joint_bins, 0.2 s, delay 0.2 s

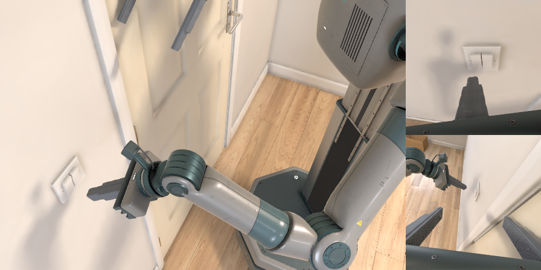R joints 157 22 -147 129 64 -18 -99, 589 -68 1442, 62 39 -68, 63 -77 12, 128. L joints 44 25 -30 99 -139 70 5, 796 138 1204, 68 -42 -60, -52 -85 0, 0. Torso joints 944. Camera 715 615 1968, -21 -57 -79, -94 34 0

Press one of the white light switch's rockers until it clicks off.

128 128 128 128 128 128 128 255 134 122 125 117 126 125 127 1 128
